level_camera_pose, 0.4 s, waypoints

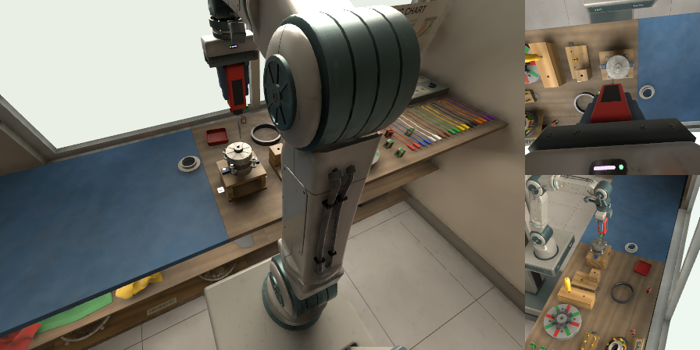R -68 252 488, 1 100 -2, -91 0 -41, 42. Camera 576, 0 76 65, 100 0 0
R483563372501600498409500459042

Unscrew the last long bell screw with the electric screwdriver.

R486571373502600498409501459032
